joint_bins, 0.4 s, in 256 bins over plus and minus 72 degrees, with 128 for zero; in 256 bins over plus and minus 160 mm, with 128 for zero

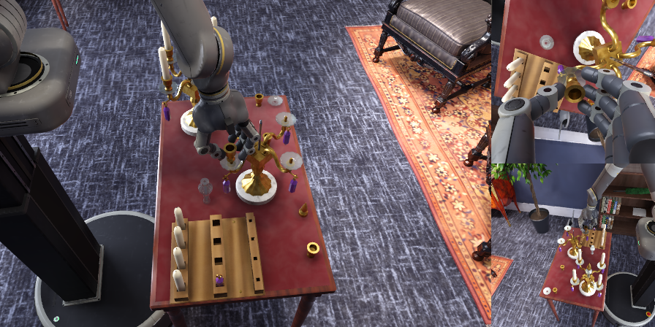R joints -1 27 -24 127 31 30 -78, 494 -133 269, 15 5 -99, 95 26 16, 24, tips 0 -23 175, 30 20 177, 0 24 179, -30 19 177. Torso joints 974. Base. Camera 421 -699 917, 12 62 -78, 98 -17 2

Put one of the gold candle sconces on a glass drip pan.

131 131 131 128 132 125 126 16 128 128 128 128 128 128 128 128 128 128 128 128 128 128 128 128
